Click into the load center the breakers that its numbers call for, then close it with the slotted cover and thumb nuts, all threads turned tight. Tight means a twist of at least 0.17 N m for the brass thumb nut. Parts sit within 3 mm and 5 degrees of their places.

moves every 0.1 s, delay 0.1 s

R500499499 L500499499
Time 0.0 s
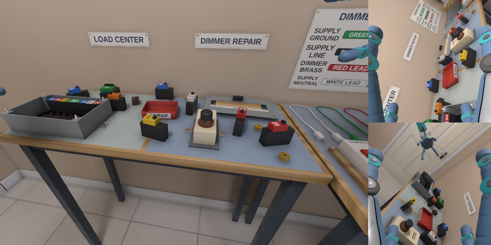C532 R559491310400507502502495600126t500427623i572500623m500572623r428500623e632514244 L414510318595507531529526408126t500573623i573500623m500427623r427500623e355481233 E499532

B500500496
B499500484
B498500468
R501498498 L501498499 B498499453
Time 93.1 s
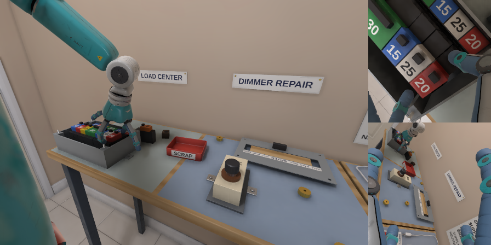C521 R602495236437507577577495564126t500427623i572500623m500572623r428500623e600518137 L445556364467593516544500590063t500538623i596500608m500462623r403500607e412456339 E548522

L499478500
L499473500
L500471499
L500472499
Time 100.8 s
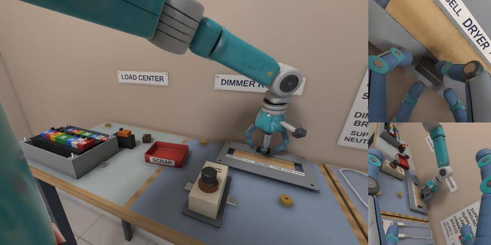C521 R602495236437507577577495564126t500427623i572500623m500572623r428500623e600518137 L565565360509598519457521412027t500520623i535500624m500480623r465500623e496485332 E548522

hold
hold
hold
Lt500495500i494500500m500505500r505500500
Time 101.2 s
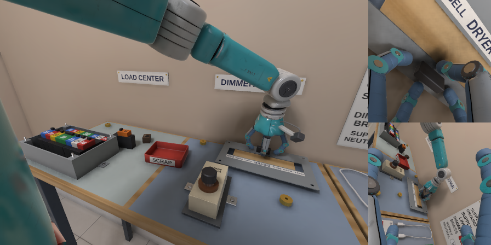C521 R602495236437507577577495564126t500427623i572500623m500572623r428500623e600518138 L565566361509598519457521412027t500520623i535500624m500480623r465500623e496485332 E548522

hold
Lt500495500i494500500m500505500r505500500
Lt500495500i494500500m500505500r505500500
Lt500495500i494500500m500505500r505500500
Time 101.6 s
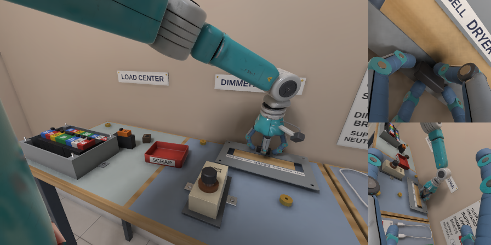C521 R602495236437507577577495564126t500427623i572500623m500572623r428500623e600518138 L565566361509598519457521412017t500515623i530500624m500485623r470500623e496485332 E548522

Lt500495500i494500500m500505500r505500500
Lt500499500i494500500m500506500r506500500
Li499500500m500504500r506500500
Lt500491495i488500495m500511494r511500496
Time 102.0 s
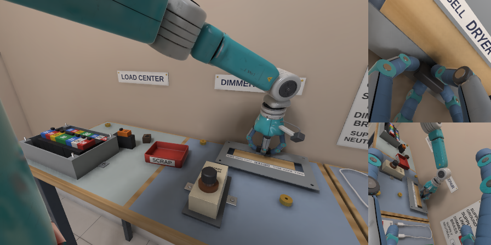C521 R602495236437507577577495564126t500427623i572500623m500572623r428500623e600518138 L565566361509598519457521412010t500512624i525500624m500489624r474500624e496485332 E548522

Lt500478486i470500483m500527479r528500484
Lt500474481i464500476m500533471r534500477
Lt500476483m500532473r533500479
L500493499i465500478
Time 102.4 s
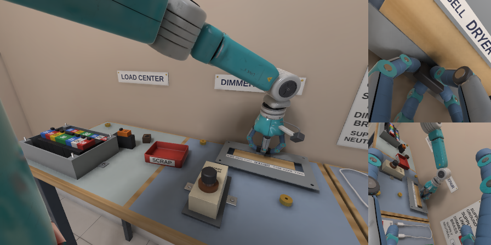C521 R602495236437507577577495564126t500427623i572500623m500572623r428500623e600518137 L565566361509598519457521412006t500510622i523500623m500490623r477500623e496486332 E548522

L500485499
L499473499i466500478
L499461500t500475482i464500476m500533471r534500477
L495454499500497499500t500472479i461500472m500535468r538500473
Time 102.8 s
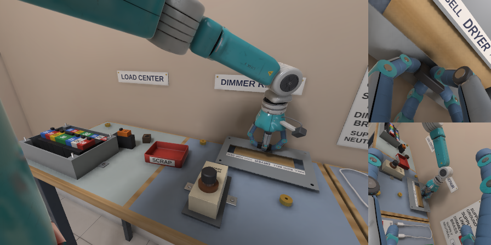C521 R602495236437507577577495564126t500427623i572500623m500572623r428500623e600518137 L565559360509598519457521412005t500510623i523500623m500491622r477500623e494479335 E548522

L489453498499494499500t500470475i458500467m500536464r541500468
L480457499498490499500t500469473i457500465m500538461r542500466
L471463499498484498500
L463473498498480497500e463473515
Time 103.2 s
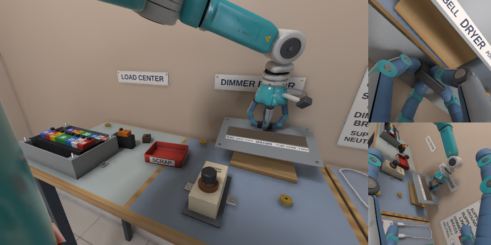C521 R602496236437507577577495564126t500427623i572500623m500572623r428500623e600518137 L559541360509598519468520407005t500510623i523500623m500492622r477500623e483465341 E548522

L458483497497477496500e462476513
L456490497497475496500e460482511
R499498499 L455495497497474496500
L454497498497474496500
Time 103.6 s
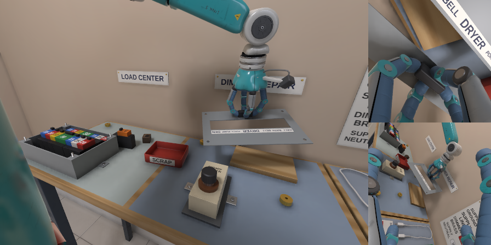C521 R602495236437507577577495564126t500427623i572500623m500572623r428500623e600518138 L541535359508598518503518402005t500510623i523500623m500492622r477500623e466457346 E548522

L454498498497474496500
L454498497497475496500t500469473i457501465m500537462r542501466
L454498497497475496500
L454498497497474496500
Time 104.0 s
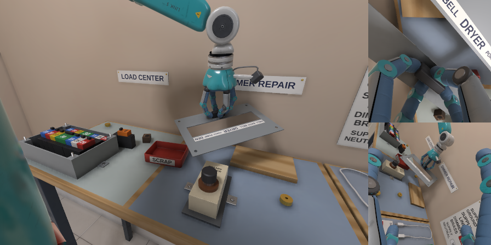C521 R602495236437507577577495564126t500427623i572500623m500572623r428500623e600518137 L521535359508598517541513410005t500510623i523500623m500492622r477500623e447454347 E548522

L454498497497474496500
L454498498497474496500
L454498498497474496500
L454498497497475496500
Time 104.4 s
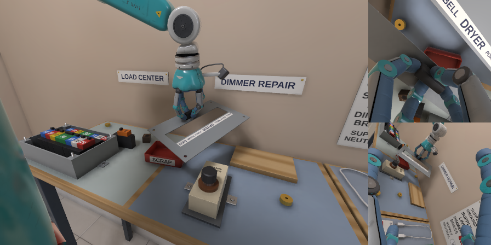C521 R602495236437507577577495564126t500427623i572500623m500572623r428500623e600518137 L501536358507598516573506432005t500510623i523500623m500492622r477500623e428453345 E548522

L454498497498475496500i457501465m501537463r542501466
L455498497498474496500i457501465m501537463r542501466
L455498497497474496500i457501465m501537463r542501466
L454498498497475497500i457501465r542501466
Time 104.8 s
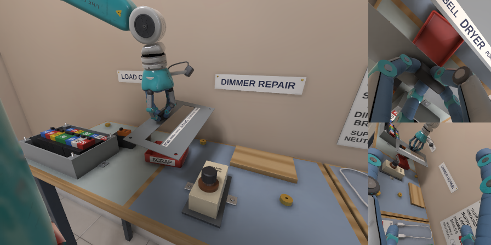C521 R602495236437507577577495564126t500427623i572500623m500572623r428500623e600518138 L481536357507599516594499466005t500510623i523500623m500492622r477500623e410452337 E548522

L454498498498475497500i457502465r542502466
L455498497498474496500i457502465r542502466
L455498497498475496500i457502465m501537464r542502466
L455498497498475496500i457502465m501537464r542502466
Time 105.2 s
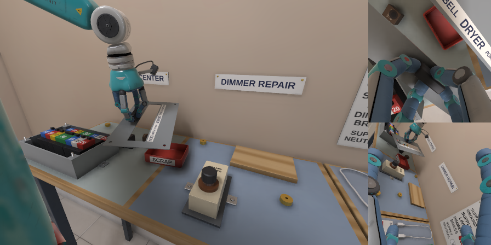C521 R602495236437507577577495564126t500427623i572500623m500572623r428500623e600518138 L458536356506599514599492509005t500510623i523500623m500492622r477500623e394451324 E548522

L455499498498474497500i457502465m501537464r542502466e471501467
L455499497498474497500i457502465m501537464r542502466
L455498497498475496500i457502465m501537464r542502466
L454498497498475496500i457502465m501537464r542502465
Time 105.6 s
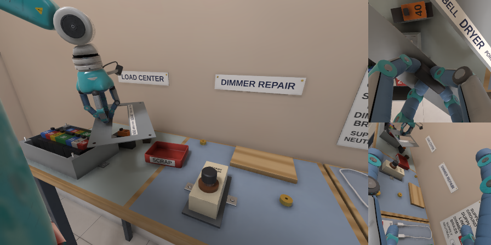C521 R602495236437507577577495564126t500427623i572500623m500572623r428500623e600518137 L441537355506599514590489542005t500510623i523500623m500492622r477500623e383452309 E548522

L455498498498475497500i457502464m501537464r542502465
L455499498498475497500i457502464m501537464r542502465
L455500498498474497500i457502464m501537464r542502465e492493474
L457503497499476497500i457502464m501537464r542502465e499485482
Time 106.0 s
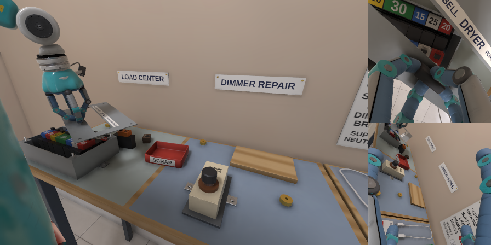C521 R602495236437507577577495564126t500427623i572500623m500572623r428500623e600518137 L421537354506599512567487573005t500510623i523500623m500492622r477500622e377450296 E548522

L462506498499478497500i457502464m501537464r542502465e504482491
L471509498499483498500i457502464m501537464r542502465e505488499
L482511499500490499500i457502464m501536464r542502465e504494504
L491508499500496500500i457502464m501536465r542502465e504496506
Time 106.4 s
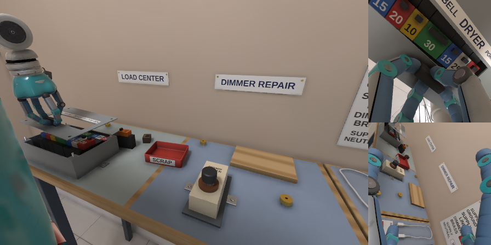C521 R602495236437507577577495564126t500427623i572500623m500572623r428500623e600518138 L406541354505599512542487590005t500510623i523500623m500492622r477500622e379444295 E548522

L496503499500498500500t500468472i457502464m501536465r542502465
Li457502464m501536465r542502465
L500497500501500500500i457502464m501536465r542502465
Li457502464m501536465r542502465
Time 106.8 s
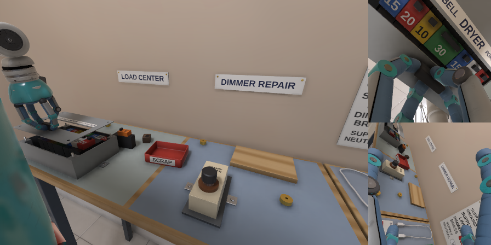C521 R602495236437507577577495564126t500427623i572500623m500572623r428500623e600518138 L404543354505599512539487591005t500510623i523500623m500492622r477500622e380444296 E548522

L501501500500500500500i457502464m501536465r542502465
L501508500498500501500i457502464m501536466r542503465
L500514500497500502500i457502464m501536466r542503465
L500515500i457503464m501536466r542503465
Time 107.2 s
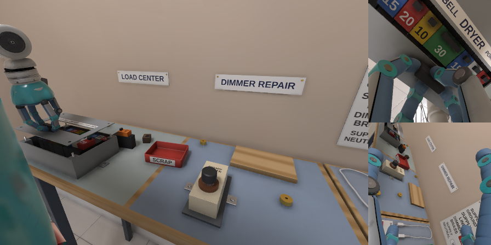C521 R602495236437507577577495564126t500427623i572500623m500572623r428500623e600518138 L405546354504599509539490591005t500510623i523500623m500492622r477500622e381445301 E548522

L500513500i457503464m501536466r542503465
L500511499500500500500i457503464m501536466r542503465
L500509499i457503464m501536466r542503465
L500508500i457503464m501536467r542503466
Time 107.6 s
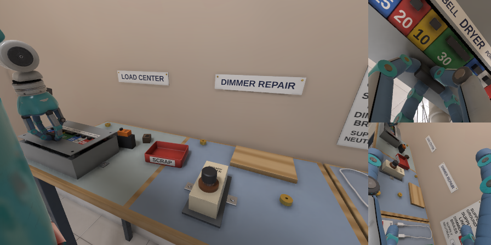C521 R602495236437507577577495564126t500427623i572500623m500572623r428500623e600518138 L405553354503600508540492591005t500510623i523500623m500492622r477500622e383446306 E548522

L500505500i457503464m501536467r542503466
Li457503463m501536466r542503465
Lt501469473i457503464m501536467r542503466
Li457503464m501536467r542503466
